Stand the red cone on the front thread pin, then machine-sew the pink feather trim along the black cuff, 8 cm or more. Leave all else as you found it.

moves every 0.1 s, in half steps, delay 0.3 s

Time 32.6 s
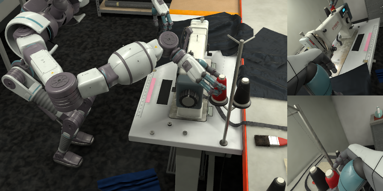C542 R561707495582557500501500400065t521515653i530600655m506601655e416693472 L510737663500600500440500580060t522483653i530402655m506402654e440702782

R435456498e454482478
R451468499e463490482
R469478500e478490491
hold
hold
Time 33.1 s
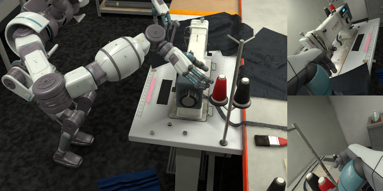C542 R547697495582557500500500400065t521515653i530600655m506601655e406689467 L510737663500600500440500580060t522483653i530402655m506402654e440702782

hold
R500500500
hold
Rt500497501i499505501m500494498
Rt500489501i496514501m500478486
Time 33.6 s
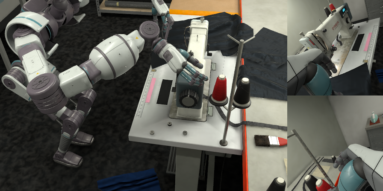C542 R543695495582557500501500400065t521515653i530600655m506601655e403688466 L510737663500600500440500580060t522483653i530402655m506402654e440702782

Rt500479500i494519500m501461465
Rt501479499i493523497m503461449
Rt500482497m501479457
Rm500492476
Rm501498490
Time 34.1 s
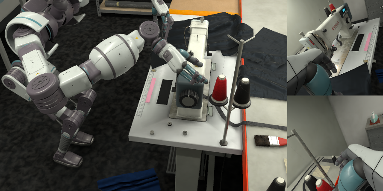C542 R543694495582557500501500400071t521504654i527614656m507577640e403688466 L510737663500600500440500580060t522483653i530402655m506402654e440702782

Rm501499495
Rt500499500
Rm500500498
R496500502500496500500t500510502i499490502
R491502504500492500500t500514502i499487502
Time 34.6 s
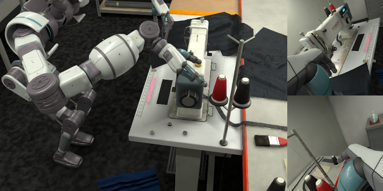C542 R543694495582557500501500400085t521486652i522629653m509555594e403688466 L510737663500600500440500580060t522483653i530402655m506402654e440702782

R478502506499484498500t500515501i500485501
R465504510496476497500t500511500i500488500
R453506514496468497500t500510500i500490500
R451508517498464496500t500510500i500490500
R449506518498460496500t500511500i500489500e410510474
R449506518496460497500t500510500i500489500e406508476
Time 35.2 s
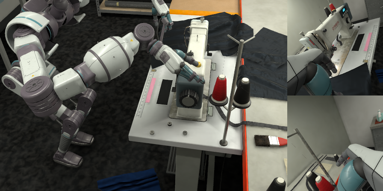C542 R540695496582557507508499400063t521501654i521614655m508554593e396690463 L511737663500600500440500580060t522483653i530402655m506402654e440702782

R449506518496460497500t500509500i500489500e408508480
R451506517498460496500t500509500i500495500
R451506517498460496500t500509500i500495500
R451506517498460496500t500500499i500496500
R451506517498462496500t500505499i501488499m500500498
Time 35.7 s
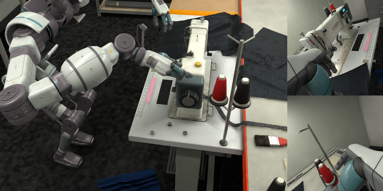C542 R526697503576556533543495410038t521517654i521596655m508554593e374693457 L510737663500600500440500580060t522483653i530402655m506402654e440702782

R451504519498462496500t500501500i500498500m500500501
R451506519496460495500t500501500i500498500m500500501
R453506518496460495500t500501500i500504500
R454506515498460496500i500502500
R455506517498462496500
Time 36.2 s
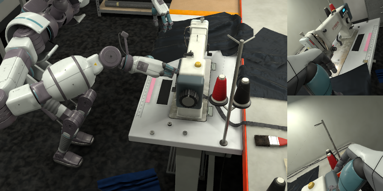C542 R513698509563555555570491429025t521525653i522586654m508554592e356695455 L510737663500600500440500580060t522483653i530402655m506402654e440702782

R456506519496462497500
R459508520495462498500
R463512520494462496500e488496499
R467518523493462495500e499500503
R473520526490462494500e506504499
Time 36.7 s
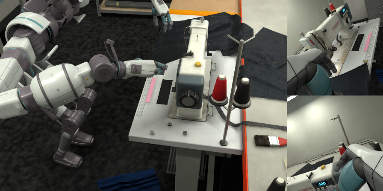C542 R502700514545555570588487454026t521525653i522590655m508554593e345697455 L510737663500600500440500580060t522483653i530402655m506402654e440702782

R477528526488462494500
R483528528486464494500
R486534531484464494500
R493538532483466493500
R498544532480468492500
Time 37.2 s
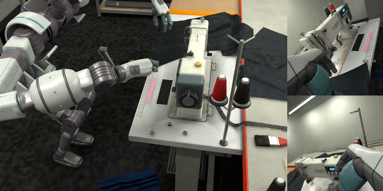C542 R491704521521560577597479489026t521525653i522590655m508554593e345697455 L510737663500600500440500580060t522483653i530402655m506402654e440702782

R502546532480470490500
R503546534479470488500
R503548534480470490500e547504502
R503548534478470491500
R505546533477470489500
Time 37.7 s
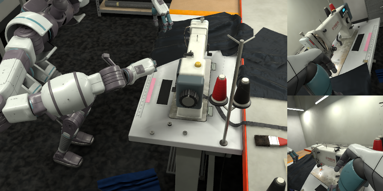C542 R489714528505570571595474519026t521525653i522590655m508554593e354700455 L510737663500600500440500580060t522483653i530402655m506402654e440702782

R503548534477470489500
R503548534479470488500 L501502493500502500500
R503548534480472490500 L499506480500504500500
R503548534478472491500 L500512458500510500500
R503548534477470489500e548500508 L501520433500516500500
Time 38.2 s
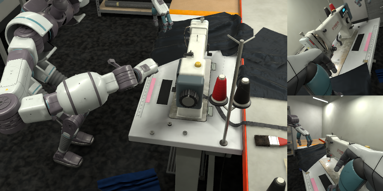C542 R489728537495584555581471551026t521525653i522590655m508554593e366702455 L510737663500600500440500580060t522483653i530402655m506402654e440702782

R503548534479470488500 L502526412500520500500
R501548535480470490500 L502528402500522500500
R501548535477472489500 L502528397500524500500e582528432
R500548533477472489500 L502530397500524500500e579524429
R500548533479470488500 L500528398498524501500
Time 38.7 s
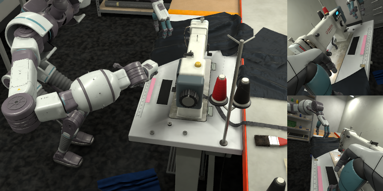C542 R490741545492593536562476575026t521525653i522590655m508554593e379704457 L510741650500600500448500586060t522483653i530402655m506402654e451706775

R499550536480470490500 L500528398497524499500
R499548536480472490500 L501528400499522498500
R500546533480474490500 L501528404500522500500
R500538527482476491500 L500522422500518500500e546518434
R498526519488484493500 L501516446497512499500e528512453
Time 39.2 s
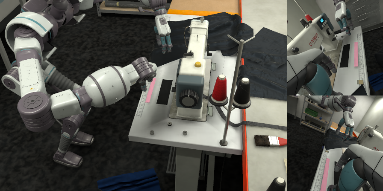C542 R490754553495599515537488592026t521525653i522590655m508554593e391706461 L511748623500600500468500595060t522483653i530402655m506402654e471714756

R498512510494492496500 L500506471497508499500e514504478
R498504505497496499500 L499502489
hold
L500500500
hold
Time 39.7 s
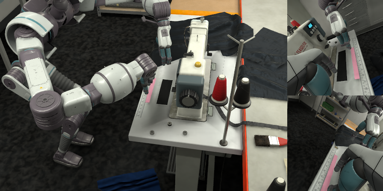C542 R490763558500600502521498598026t521525653i522590655m508554593e399707464 L511753606500600500481500598060t522483653i530402655m506402654e482719740

R500502500
R500508500
R501520502
R503532501e500506500
R503540501
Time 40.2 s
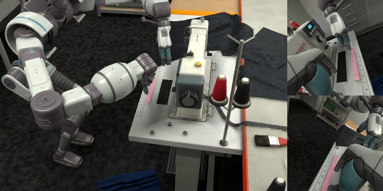C542 R490763559500600502520498598026t521525653i522590655m508554593e400707464 L511753606500600500482500598060t522483653i530402655m506402654e482719740

R503542501
R501536502
R501524502
R501512502
R500506500
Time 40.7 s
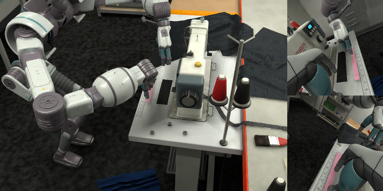C542 R491772559500600502520498598026t521525653i522590655m508554593e400710465 L511753606500600500482500598060t522483653i530402655m506402654e482719740

hold
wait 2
R501502502
R502504504
R503506505
R502508504
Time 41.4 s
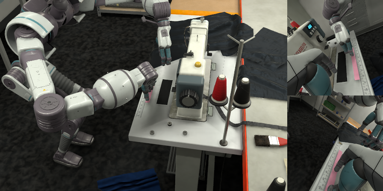C542 R491775559500600502520498598026t521525653i522590655m508554593e400712465 L511753606500600500482500598060t522483653i530402655m506402654e482719740

R501508502
R500508500
R500506500
R500508500
hold
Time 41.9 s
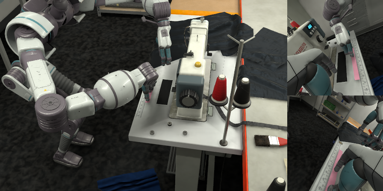C542 R491776560500600501520499598026t521525653i522590655m508554593e401712465 L511753606500600500482500598060t522483653i530402655m506402654e482719740

hold
R498502501
Rt500501501
hold
hold
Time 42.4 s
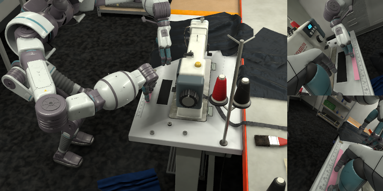C542 R491777560500600501520499598026t521526653i522590655m508554593e401713466 L511753606500600500482500598060t522483653i530402655m506402654e482719740

R500504500
R500506500
hold
R500508500
Rt501501499
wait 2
R500506500
Ri499500500
hold
Rt500503500i500497500
Rt500504500i500495500
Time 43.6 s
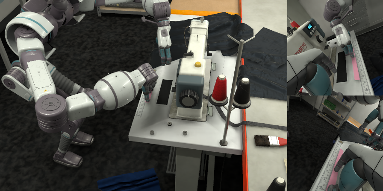C542 R491778560500600501520499598025t521526653i522590655m508554593e401713466 L511753606500600500482500598060t522483653i530402655m506402654e482719740

hold
R500504500t500503500i501495500
Rt500503500i501495500
Ri501495500
Rt500503500i500495500
Rt500503500i500495500
Rt500503500i500495500
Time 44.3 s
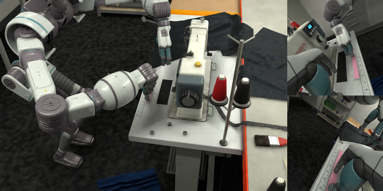C542 R491777560500600501520499598018t521530653i523583655m508554593e401713466 L511753606500600500482500598060t522483653i530402655m506402654e482719740

Rt500503500i501495500
Rt500504500i501495500
R499506498i501495500
Rt500504500i500495500
Rt500504500i500495500
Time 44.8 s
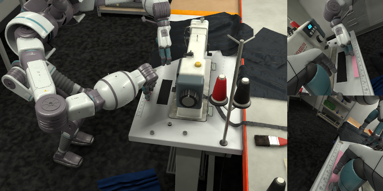C542 R491777560500600502520498598011t521534653i524577655m508554593e401713466 L511753606500600500482500598060t522483653i530402655m506402654e482719740

Rt500504500i500495500
R501504497t500504500i501494500
Rt500504501i501494500
Rt500504500i501494499
R500506500t500505500i501494498
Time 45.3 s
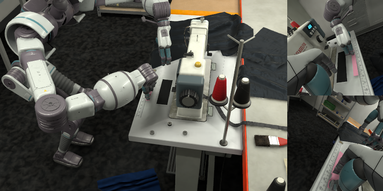C542 R491777560500600502520498598002t521540653i524570655m508554593e401713465 L511753606500600500482500598060t522483653i530402655m506402654e482719740

Rt500506500
R500504500t500502500i500499500
Rt500506498i500495499m500500499
Rt501510497i502490497m500499496
Rt501513496i502487496
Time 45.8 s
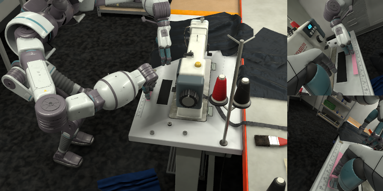C542 R491777560500600501520499598000t521543654i525565655m508554593e401713465 L510753606500600500482500598060t522483653i530402655m506402654e482719740

Rm500500496
Rt501514496m500500496
Rt501515496i502488496m500500496
Rm500500496
Rm500500496
